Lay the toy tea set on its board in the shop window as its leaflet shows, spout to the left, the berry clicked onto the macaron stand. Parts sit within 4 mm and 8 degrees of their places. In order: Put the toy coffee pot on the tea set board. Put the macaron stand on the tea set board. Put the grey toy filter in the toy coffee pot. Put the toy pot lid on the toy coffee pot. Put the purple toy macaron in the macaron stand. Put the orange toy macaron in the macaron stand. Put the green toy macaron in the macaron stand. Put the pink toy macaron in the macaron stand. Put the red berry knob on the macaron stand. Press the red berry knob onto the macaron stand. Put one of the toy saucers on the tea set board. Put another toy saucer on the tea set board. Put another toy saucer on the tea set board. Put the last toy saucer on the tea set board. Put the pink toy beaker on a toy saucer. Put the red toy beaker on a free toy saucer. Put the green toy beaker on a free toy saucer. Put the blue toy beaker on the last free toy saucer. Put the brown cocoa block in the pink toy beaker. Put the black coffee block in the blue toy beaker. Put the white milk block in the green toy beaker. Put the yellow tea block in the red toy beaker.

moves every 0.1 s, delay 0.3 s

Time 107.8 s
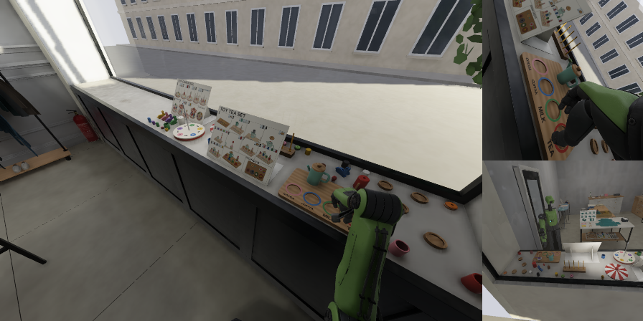C539 R583626328531595500503499600046t515517624i524577625m506577625r490540566e558631258

R492504493
hold
hold
R500500500500500500500
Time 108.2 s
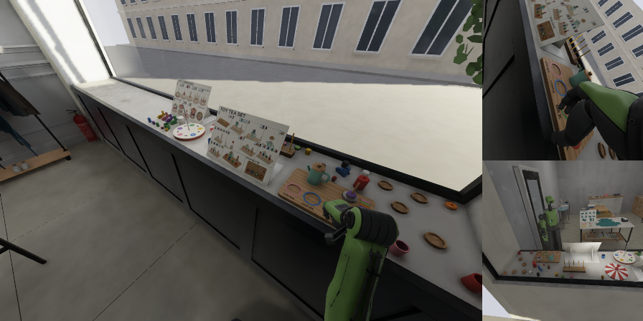C539 R576631320531595502495500600046t515517624i524577625m506577625r490540566e550636250

R500500500 B500500499
B500500493
B500500481
B500500466
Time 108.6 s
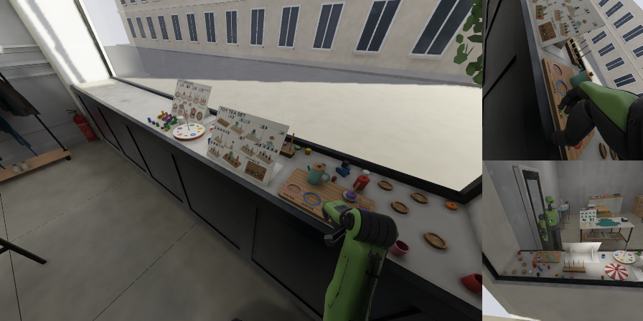C539 R576631320531595502495500600046t515517624i524577625m506577625r490540566e549637249

B500500453
R501500499 B500500442
B500500433
R500500499 B500500426
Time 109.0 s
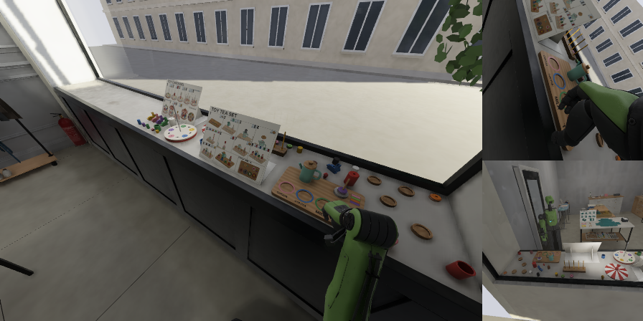C539 R576631320531595502495500600046t515517624i524577625m506577625r490540566e549637250

B500500421
B500500420
B499500422
B499500427
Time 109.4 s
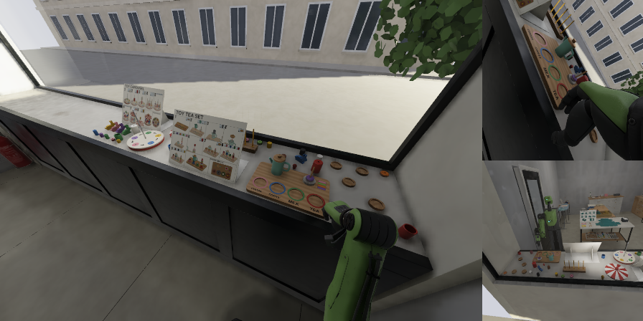C539 R576631320531595501495500600046t515517624i524577625m506577625r490540566e548637251

B500500434
B500500443
B500500454
B499500467
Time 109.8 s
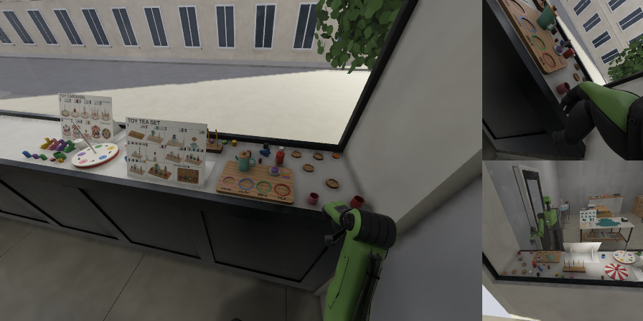C539 R576631320531595502495500600046t515517624i524577625m506577625r490540566e548637250

B500500481
R499500501 B502500494
B511500500
B524500502
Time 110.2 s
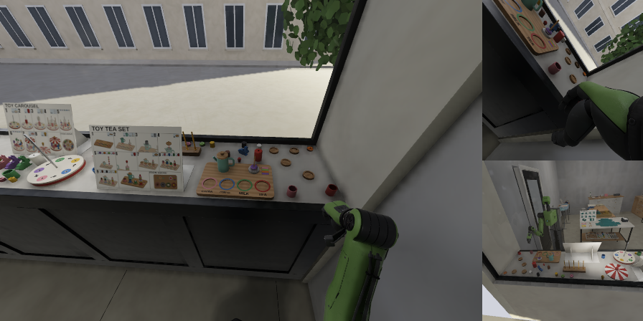C539 R576631320531595502495500600046t515517624i524577625m506577625r490540566e549637249

B539500503
B550500504
B558500503
B563500502
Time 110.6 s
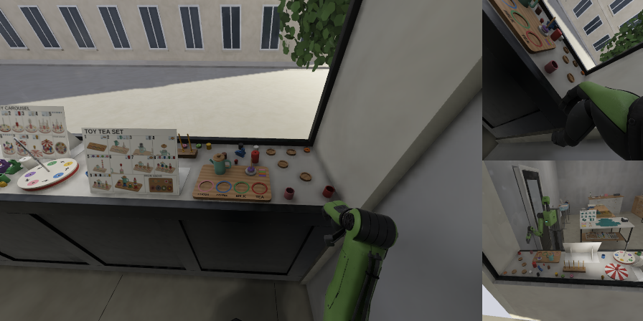C538 R576630321531595502495499600046t515517624i524577625m506577625r490540566e549637249

B565500502
B564500501
B558500501
B550500500
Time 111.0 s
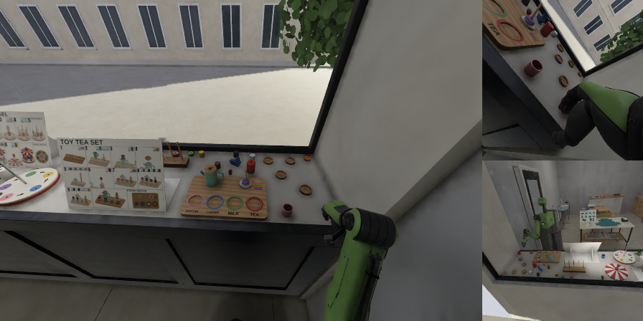C539 R576631320531595502495500600046t515517624i524577625m506577625r490540566e549637249

B539500500
B526500500
B512500501
B503500508
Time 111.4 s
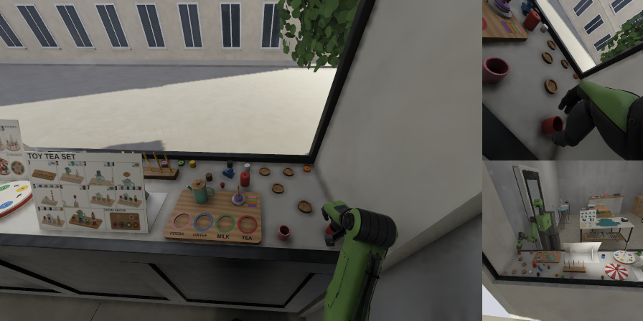C539 R575631320531595501495500600046t515517624i524577625m506577625r490540566e548637246

B499500521
B499500539
R499500502 B500500554
B500500565
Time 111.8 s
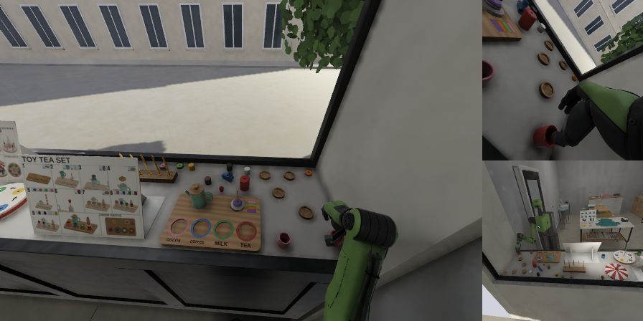C539 R576631320531595502495500600046t515517624i524577625m506577625r490540566e549637250

B500500568
R499500500 B500500567
B500500559
R500500500 B500500547
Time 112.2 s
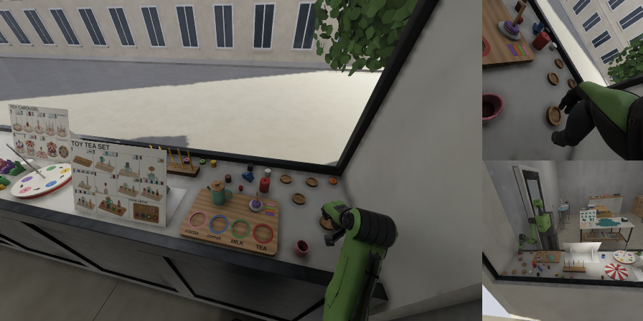C539 R575631320531595502495500600046t515517624i524577625m506577625r490540566e549637247

B500500530
hold
R501500499
hold
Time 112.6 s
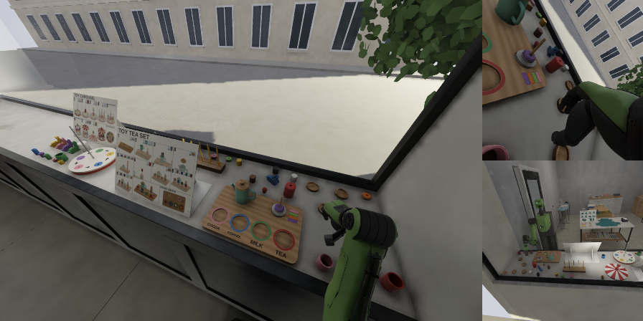C539 R576631320531595502495500600046t515517624i524577625m506577625r490540566e549637248

R500500499
R499500500
hold
hold
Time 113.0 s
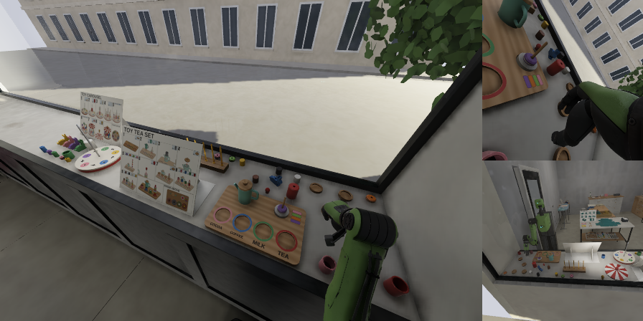C539 R576631320531595502495500600046t515517624i524577625m506577625r490540566e549637249

R501500501
R506502507499501500500
R513504514498503501500
R521506522496506501500
R528507527495507502500
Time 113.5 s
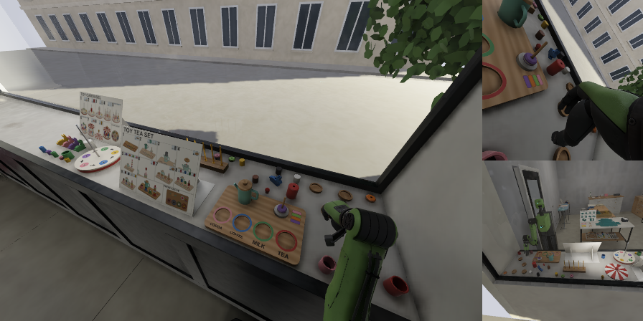C539 R576631320531595501495500600046t515517624i524577625m506577625r490540566e549637249

R534507528495508502500
R537507527495510502500
R540505526495511502500
R542504524495511502500
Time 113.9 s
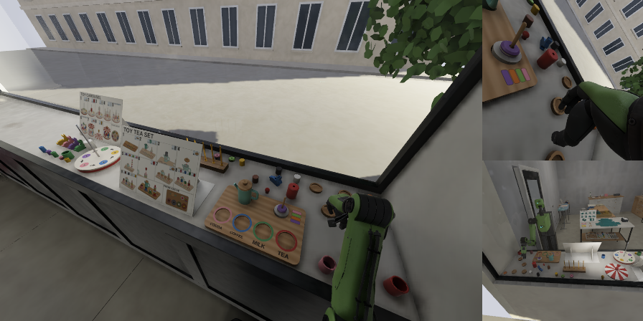C539 R585634329529596493503506600046t515517624i524577625m506577625r490540566e556633255

R543502522497510501500
R543502521498510500500
R543501522500508500500
R542501522501506499500
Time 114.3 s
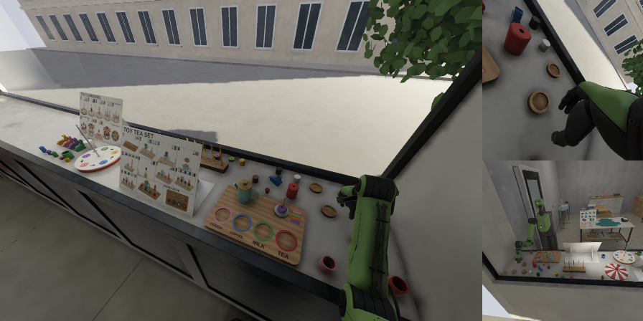C539 R604636340523595480520515597046t515517624i524577625m506577625r490540566e569621267

R541502523503504497500
R540503524505502496500
R539503524506501495500
R536502523507500494500
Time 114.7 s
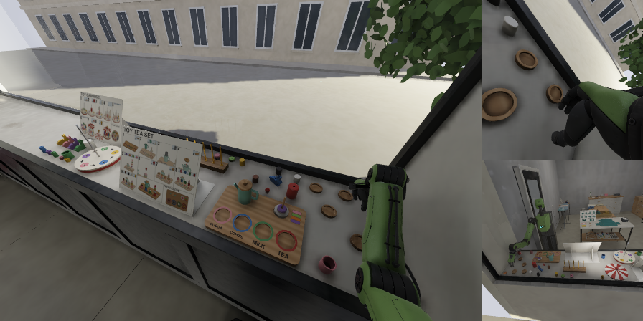C539 R619636348522595478529516594046t515517624i524577625m506577625r490540566e576613273

R531502519506499494500
R526502514505499495500
R518501509504499496500
R512501506503500497500
